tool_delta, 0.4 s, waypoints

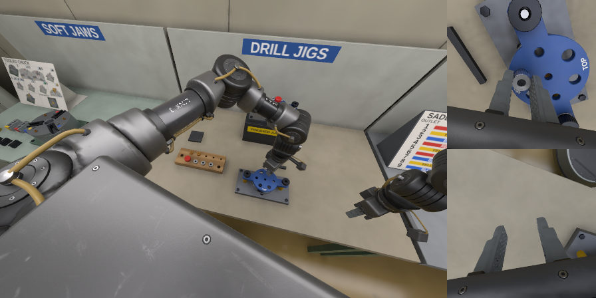R 456 541 126, 1 100 0, -95 1 -32, 40. L 215 604 315, 0 100 0, -76 0 -64, 22. Base. Head 28 54. Camera 711, 0 81 59, 100 0 0

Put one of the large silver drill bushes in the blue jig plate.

R500500500 L499500511500500500478
